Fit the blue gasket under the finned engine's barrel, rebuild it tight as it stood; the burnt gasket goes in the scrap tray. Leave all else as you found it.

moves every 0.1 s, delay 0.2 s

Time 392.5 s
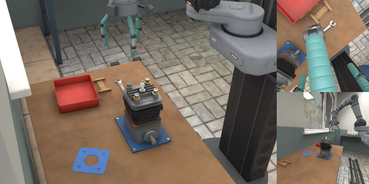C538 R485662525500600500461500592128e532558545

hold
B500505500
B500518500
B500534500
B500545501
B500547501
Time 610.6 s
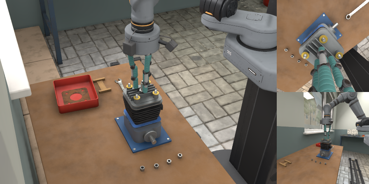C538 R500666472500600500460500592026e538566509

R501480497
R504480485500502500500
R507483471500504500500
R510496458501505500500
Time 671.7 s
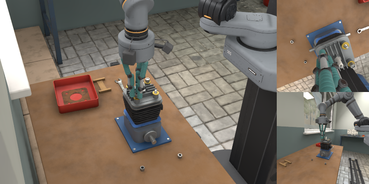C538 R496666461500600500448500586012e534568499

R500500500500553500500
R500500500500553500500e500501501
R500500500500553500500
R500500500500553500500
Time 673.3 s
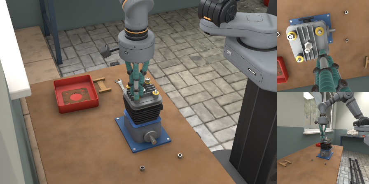C538 R496666461500600500584500446012e534567498

R500500500500500500509
hold
hold
hold
hold
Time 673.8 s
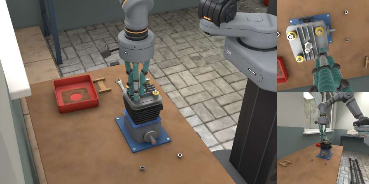C538 R496666461500600500584500446021e534567498

R500500500500488500500
R500500500500467500500
R500500500500452500500
R500500500500448500500
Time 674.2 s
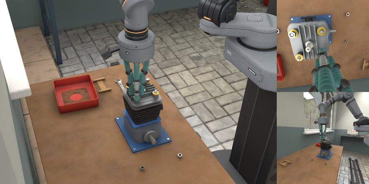C538 R496666461500600500594500466021e534567498

R500500501500447499500
R500500501500447499500
R500500500500447500500
R500500500500447500500
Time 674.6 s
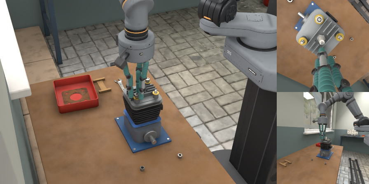C538 R496666461500600500590500544021e534567499

R500500500500447500500
R500500500500448499500
R500500500500448499500
R500500500499447500500
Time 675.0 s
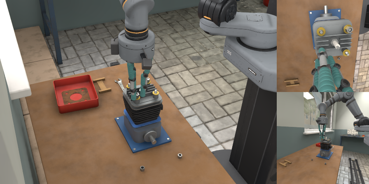C538 R496666461500600500530500595021e534567499

R500500500499447500500
R500500500500447499500
R500500500500447499500
R500501500500447500500e499504502
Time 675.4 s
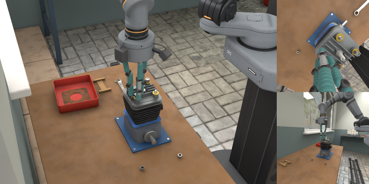C538 R496666461500600500452500588021e534567499

R500500500500448500500
R500499500500448500500
R500500500500447500500
R500501500500447500500
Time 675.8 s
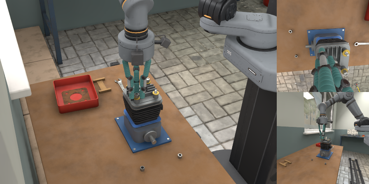C538 R496666461500600500404500527021e533568500

R500500500500447500500
R500500500500447500500
R500500500500447500500
R500500500500447500500
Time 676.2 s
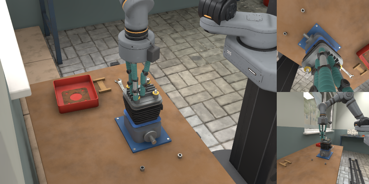C538 R496666461500600500414500449021e534568500

R500500500500447500500
R500500500500447500500
R500500500500460500500
R500500500501481500500
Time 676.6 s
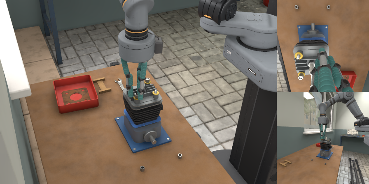C538 R496666461500600500478500402021e534568500

hold
R500500500500500500500
R500500500500501500479
hold
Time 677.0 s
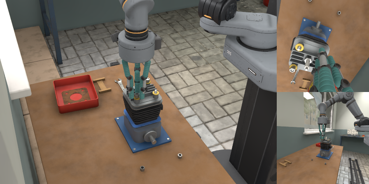C538 R496666461500600500495500400021e534568500

R500500500500500500500
R500500500
hold
hold
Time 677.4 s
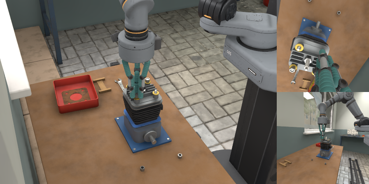C538 R496666461500600500495500400012e534568500

R500500500500512500500
R500500500500533500500
R500500500500548500500e499503502
R500500500500552500500
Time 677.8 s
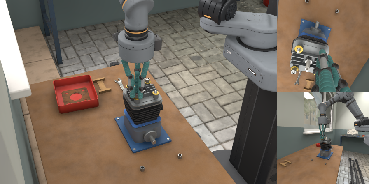C538 R496666461500600500472500404012e533568500

R500500501500553500500
R500500500500553500500
R500500500500553500500
R500500500500553500500
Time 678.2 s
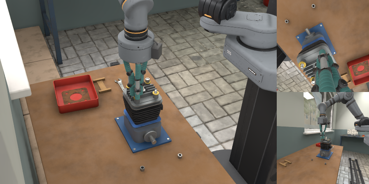C538 R496666461500600500411500454012e533569500

R500500500500553500500
R500500500500553500500
R500500500500552500500
R500500500501552500500
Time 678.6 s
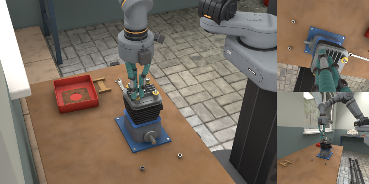C538 R496666461500600500405501532012e533568500

R500500500501553500500
R500500500500553501500
R500500500500553501500e501501502
R500500500500553500500
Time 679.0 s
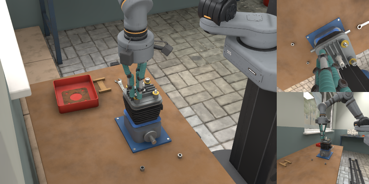C538 R496666461500600500457500590012e533568499

R500500500500553500500
R500500500500553500500
R500500500500553500500
R500500500500553500500
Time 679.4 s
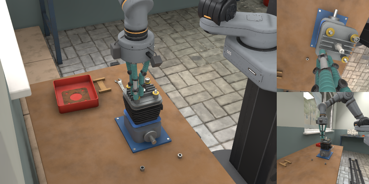C538 R496666461500600500536500593012e533568499

R500500500501553500500
R500500500501552500500
R500500500500552501500
R500500500500553501500e501500502
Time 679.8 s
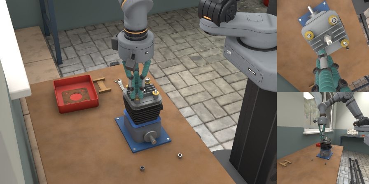C538 R496666461500600500592500539012e533567498

R500500500501553500500
R500500500500553500500
R500500500500541500500
R500500500500519500500
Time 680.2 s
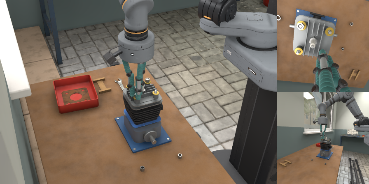C538 R496666461500600500592500461012e534567499

hold
hold
R500500500500500500510
R500500500500500500509
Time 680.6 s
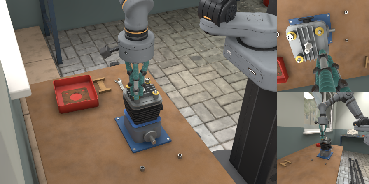C538 R496666461500600500584500446012e534567498

hold
hold
R500500500500497500500
R500500500500478500500
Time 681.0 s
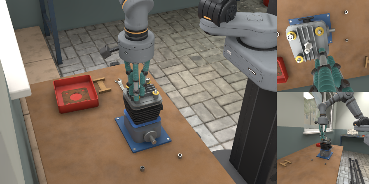C538 R496666461500600500584500446021e534567498

R500500500500458500500
R500500501500449500500
R500500501500447500500
R500500500500447500500
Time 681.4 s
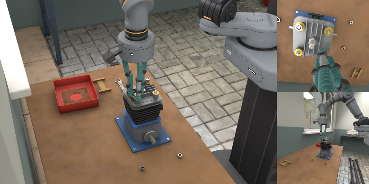C538 R496666461500600500600500495021e534567499

R500500499500447500500
R500500500500447499500
R500500500500447499500
R500500500500447500500
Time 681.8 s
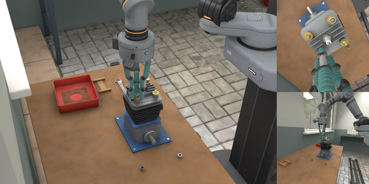C538 R496666461500600500572500569021e533567499

R500500500500447500500
R500500500500447500500
R500500500500448499500e499504503
R500500500500448499500
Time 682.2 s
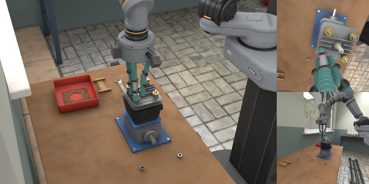C538 R496666461500600500500500600021e534567499

R500500501499447500500
R500500500500447500500
R500500500500447500500
R500500499500447499500
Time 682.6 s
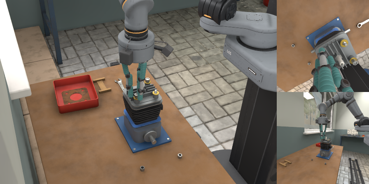C538 R496666461500600500421500562021e533568500

R500500500500447499500
R500500500500447500500
R500500500500448500500
R500500500500448500500
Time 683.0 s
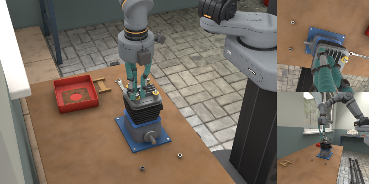C538 R496666461500600500400500496021e533568500

R500500500500447500500
R500500500500447500500
R500500500500447500500
R500500500500447500500
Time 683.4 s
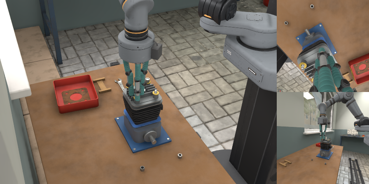C538 R496666461500600500433500425021e533568500

R500500500500451500500
R500500500500470500500
R500500500500489500500
hold
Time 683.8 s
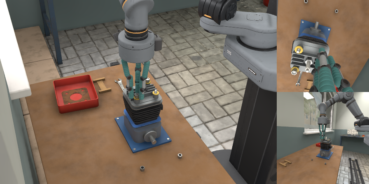C538 R496666461500600500493500400021e533568500

R500500500500501500479
hold
hold
hold
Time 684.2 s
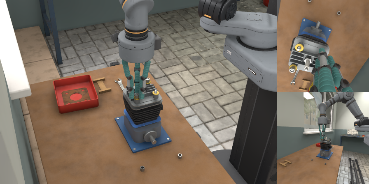C538 R496666461500600500495500400014e533568500

hold
hold
R500500500500504500500
R500500500500522500500e499503501
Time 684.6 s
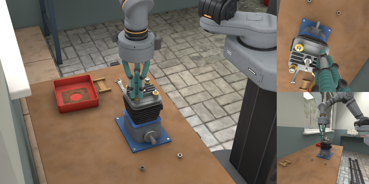C538 R496666461500600500494500400012e533568500

R500500500500543500500
R500500500500552500500
R500500500500553500500
R500500500500554500500
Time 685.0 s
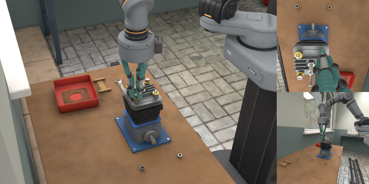C538 R496666461500600500444500417012e533569500

R500500500500554500500
R500500500500553500500
R500500500500553500500
R500500500500554500500e499503501
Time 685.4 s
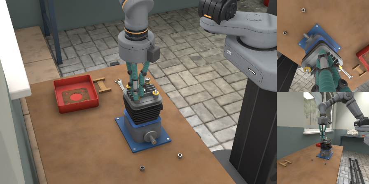C538 R496666461500600500401500484012e533568500

R500500500500554500500
R500500500500554500500
R500500500500554500500
R500500500500553500500
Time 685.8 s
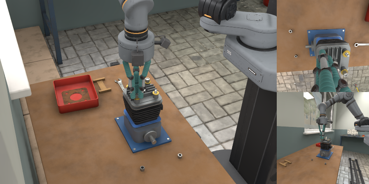C538 R496666461500600500421500562012e533569500

R500500500500553500500
R500500500500554500500
R500500500500554500500
R500500500501554500500
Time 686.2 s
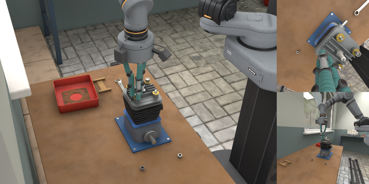C538 R496666461500600500491500600012e533568499

R500500500501554500500
R500500500500553500500
R500500500500553501500
R500500500500554501500e501501501
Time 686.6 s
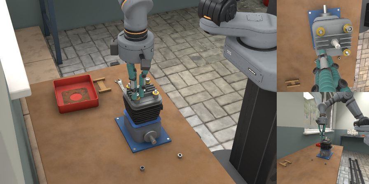C538 R496666461500600500566500575012e533567499

R500500500500552500500
R500500500500545500500
R500500500500538500500
R500500500501534500500
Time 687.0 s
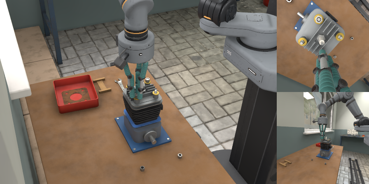C538 R496666461500600499600500509012e534567499

R500500500501530500500
R500500500500519500500
hold
hold
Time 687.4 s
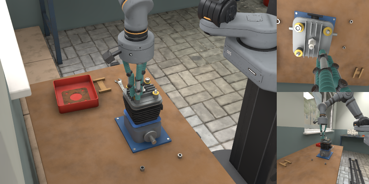C538 R496666461500600500595500468012e534567498

R500500500500501500514
hold
hold
hold
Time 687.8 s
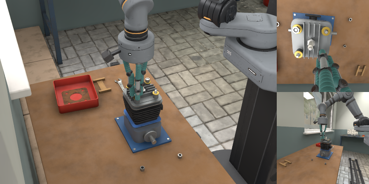C538 R496666461500600500594500466019e534567498

R500499500
R500494500
R500487500500499500500
R501476498500498500500
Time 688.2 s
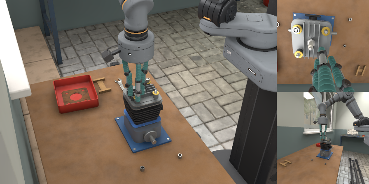C538 R496665461500600500594500466026e534567499

R501470494500493500500
R502486481500478500500
R504509467501462500500
R504522462501454500500
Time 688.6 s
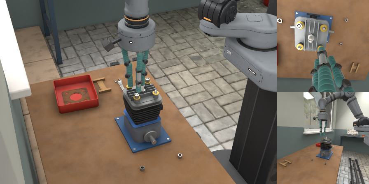C538 R496656457500600499598500482026e536565498

R504526464500453500500
R503531472499454500500
R503537479499454500500
R502540482499454500500e491522482
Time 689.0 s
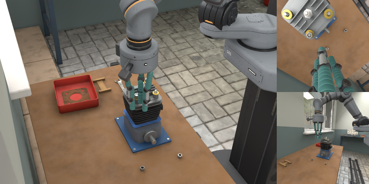C538 R498667442500600501587500549026e532572485

R502541482499454500500e492523483
R502541482499454500500e493524482
R502541482499454500500
R502540483499455500500
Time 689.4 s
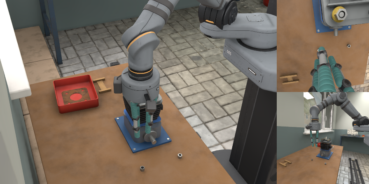C538 R500685434500600501534499594026e529582476

R502538484499458500500
R501531489499471500500
R500522495499485500500
R500512498
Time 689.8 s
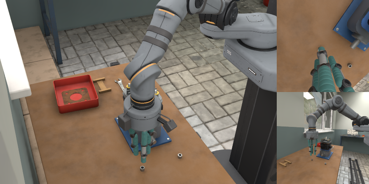C538 R500701428500600501476499597026e526593467

hold
R500500500499500500500
hold
hold
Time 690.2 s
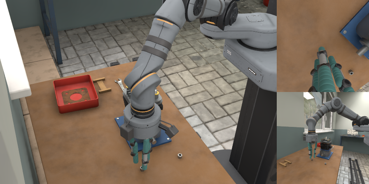C538 R500704427500600500471500596026e526595466

R500507500500502500500
R500515500500503500500
R500517499
R500514500
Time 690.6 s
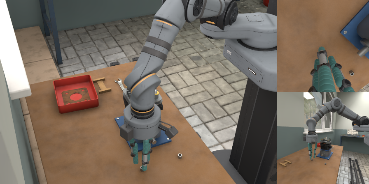C538 R500708427500600500474500596026e525597466

R500507500
hold
R500500500
R500500500500500500474
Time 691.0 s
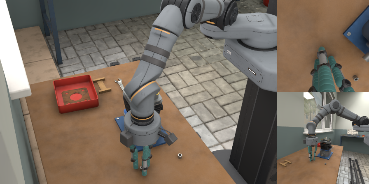C538 R500711427500600500474500597026e525599465

hold
hold
hold
hold
hold
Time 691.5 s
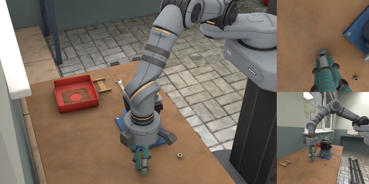C538 R500711427500600500474500597013e525599465

hold
hold
R500490500
R500478501500498500500
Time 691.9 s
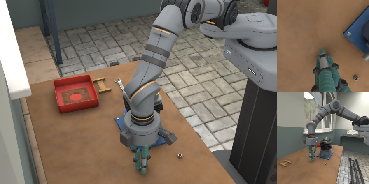C538 R500711427500600500474500597012e525599465

R499466506500487500500
R498458512500475500500
R497454517501467500500
R496453519501462499500
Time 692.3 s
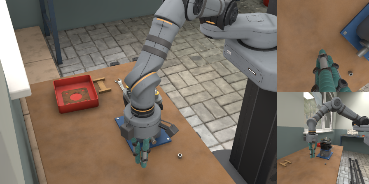C538 R500700428500600499461501592012e527589470

R496454520501459499500
R495454521501459499500
R495454521501460500500
R495455522501460500500
